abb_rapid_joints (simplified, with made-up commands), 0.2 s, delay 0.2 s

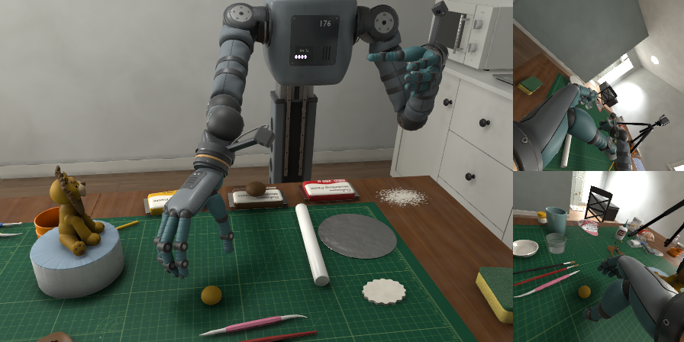R joints 48 13 -7 61 -8 -65 55, 664 -297 74, 33 13 -94, 65 -75 13, 83, tips 15 -3 124, 21 96 125, 4 96 125, -13 96 122, -28 97 106. L joints 14 23 2 135 -124 55 -98, 440 66 318, 23 -97 1, -97 -23 2, 96, tips 15 12 123, 21 -106 124, 4 -106 125, -13 -107 122, -28 -104 102. Torso joints 652. Camera 1182 -283 478, -89 11 -44, 12 99 1
T_ROB_R: MoveAbsJ [48.0,13.2,-6.7,60.6,-7.7,-64.7,55.1], v10, fine, tool0;
T_ROB_R: g_MoveTo 83.3;
T_ROB_R: Set_thumb [14.5,-2.6,124.0];
T_ROB_R: Set_index [21.4,95.8,125.3];
T_ROB_R: Set_middle [3.9,95.6,125.4];
T_ROB_R: Set_ring [-12.5,96.1,121.8];
T_ROB_R: Set_little [-28.2,96.9,106.2];
T_ROB_L: MoveAbsJ [13.7,23.1,1.8,135.4,-124.2,55.3,-98.3], v10, fine, tool0;
T_ROB_L: g_MoveTo 96.0;
T_ROB_L: Set_thumb [15.0,12.0,123.1];
T_ROB_L: Set_index [21.1,-105.6,124.2];
T_ROB_L: Set_middle [4.0,-106.2,125.3];
T_ROB_L: Set_ring [-12.6,-106.9,121.5];
T_ROB_L: Set_little [-28.2,-104.4,102.2];
Set_torso [651.7];

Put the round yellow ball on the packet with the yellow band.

T_ROB_R: MoveAbsJ [49.7,12.0,-7.3,52.1,-9.3,-58.1,57.0], v200, fine, tool0;
T_ROB_R: g_MoveTo 56.2;
T_ROB_R: Set_thumb [14.6,12.9,124.0];
T_ROB_R: Set_index [21.4,82.3,125.3];
T_ROB_R: Set_middle [3.9,82.5,125.4];
T_ROB_R: Set_ring [-12.5,84.0,121.8];
T_ROB_R: Set_little [-28.0,84.8,108.7];
T_ROB_L: MoveAbsJ [13.8,23.1,1.8,135.4,-124.2,55.3,-98.3], v10, fine, tool0;
